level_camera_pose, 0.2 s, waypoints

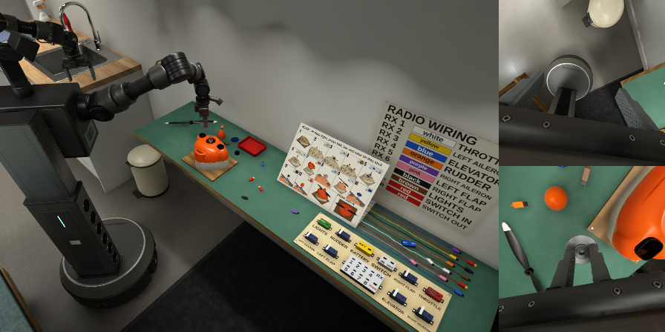R -225 981 1355, 0 100 -1, 11 -1 -99, 23. L -880 824 1532, 0 100 0, 99 0 10, 110. Base. Camera 1113, 0 69 72, 100 0 0
R444745589500600499511499401023 L280706633500600500599500510110 B500500500

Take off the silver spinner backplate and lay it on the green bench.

R441759597500600500521500402021
